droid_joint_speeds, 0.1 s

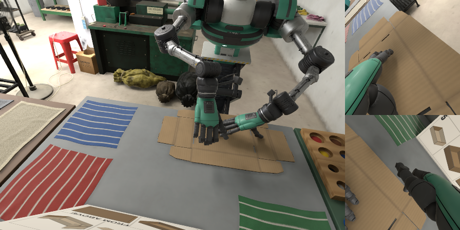R joints 81 20 -71 64 57 -70 26, 658 -75 875, -16 -6 -99, 95 27 -17, 0, tips 65 96 80, 23 81 105, 4 84 111, -13 78 106, -32 69 91. L joints 73 29 -74 67 100 -65 -64, 559 68 794, 1 2 -100, 2 100 2, 96, tips 14 37 106, 27 -144 97, 4 -153 99, -18 -145 97, -39 -124 84. Torso joints 229. Base. Camera 1157 -123 1357, -75 -12 -65, -19 98 5

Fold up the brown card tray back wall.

[0.00, 0.01, 0.00, 0.00, 0.00, 0.00, 0.00, 1.00, 0.000, 0.000, 0.000, 0.000, 0.000, 0.000, 0.000, 0.000, 0.000, 0.000, 0.000, 0.000, 0.000, 0.000, 0.000, -0.05, 0.13, -0.02, 0.32, -0.08, 0.08, 0.19, 0.00, 0.000, 0.000, 0.000, 0.000, 0.000, 0.000, 0.000, 0.000, 0.000, 0.000, 0.000, 0.000, 0.000, 0.000, 0.000, 0.000, 0.000, 0.000, 0.00]
